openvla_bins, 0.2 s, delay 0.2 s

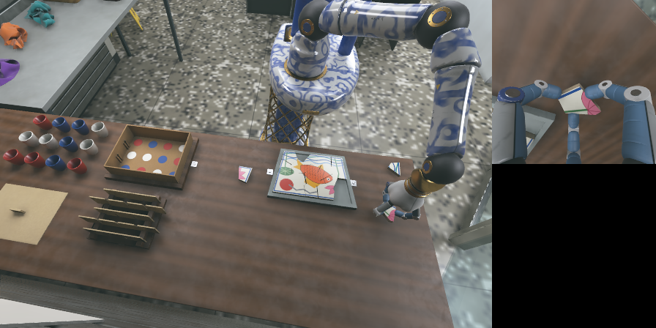R 445 144 756, -1 53 85, -13 84 -53, 40, tips 0 -29 133, 24 12 131, -25 13 132. Base. Camera 753, 0 -53 -85

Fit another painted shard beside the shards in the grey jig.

107 113 137 128 152 167 45 128 128 128 128 128 128 128 128 128 128 128 128
